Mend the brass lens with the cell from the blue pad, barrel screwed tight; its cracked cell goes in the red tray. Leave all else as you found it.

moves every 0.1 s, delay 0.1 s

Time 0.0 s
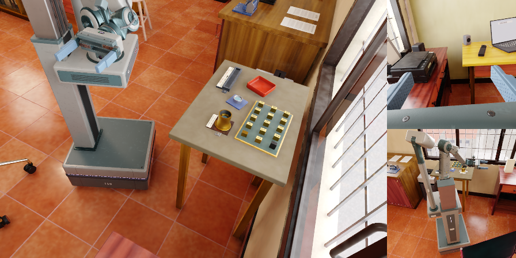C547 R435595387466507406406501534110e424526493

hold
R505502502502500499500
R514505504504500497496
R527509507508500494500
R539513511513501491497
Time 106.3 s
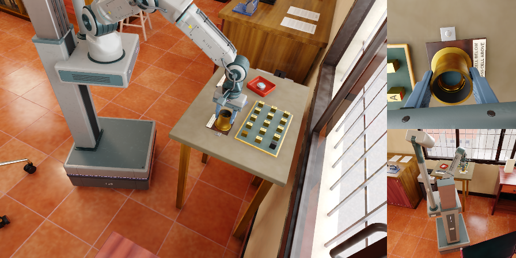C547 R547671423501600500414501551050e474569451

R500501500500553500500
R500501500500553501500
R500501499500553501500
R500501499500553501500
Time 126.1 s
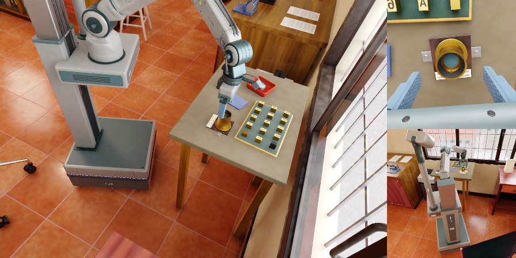C547 R544655424503600498457500410100e491566486

R484480511496500495500
R490493507
hold
hold
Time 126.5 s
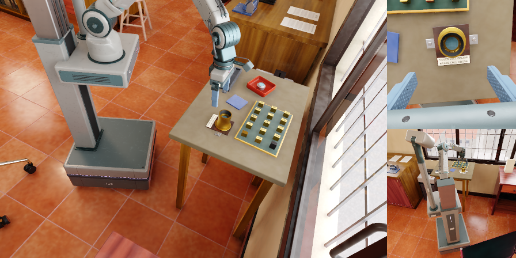C547 R539648427510599494457499410100e482554493

hold
hold
hold
hold
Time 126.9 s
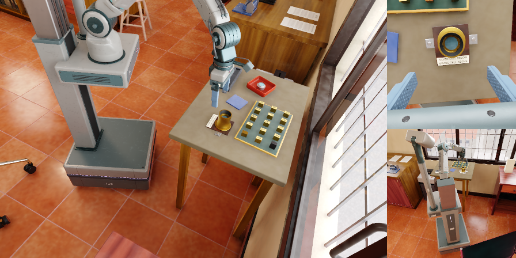C547 R539648427509599494457499410100e482554493

hold
hold
hold
hold
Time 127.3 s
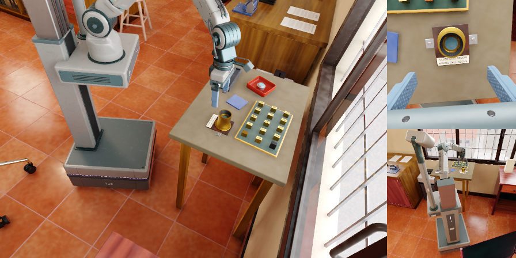C547 R539648427509599494457499410100e482554493

done
